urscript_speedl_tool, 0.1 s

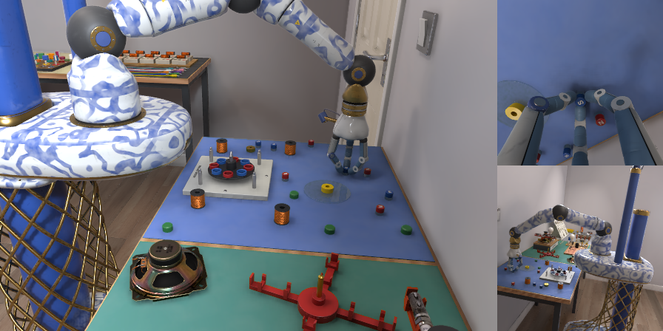R 262 450 927, 0 100 0, 98 0 21, 16, tips 0 -15 147, 14 9 146, -14 8 147. Base. Camera 471, 1 44 90, 100 -1 0

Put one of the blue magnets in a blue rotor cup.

speedl(in_tool([0.003, -0.009, -0.004, 0.00, 0.00, 0.00]), a=5)
rq_move(255)
set_thumb([0.000, 0.000, 0.000])
set_index([0.000, 0.000, 0.000])
set_middle([0.000, 0.000, 0.000])
set_base([0.000, 0.000, 0.00])
